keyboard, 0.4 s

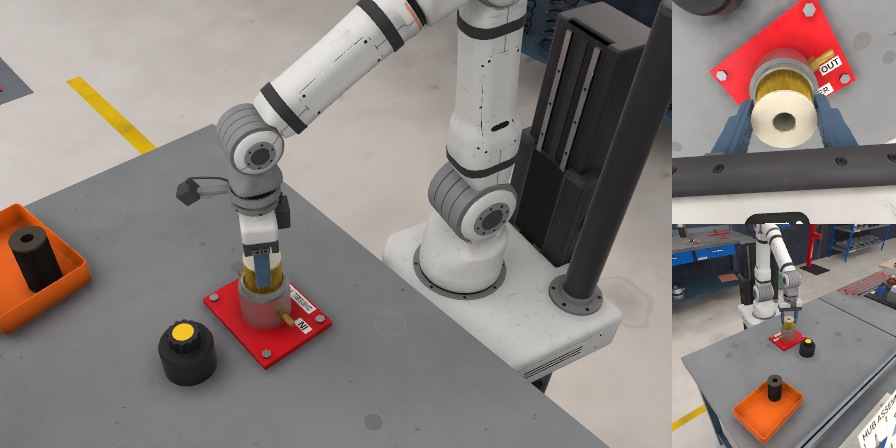R -107 726 685, -1 100 0, -19 -1 98, 55. Base. Camera 846, 0 69 73, 100 0 0

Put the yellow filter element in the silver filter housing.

> f15 w1 x10
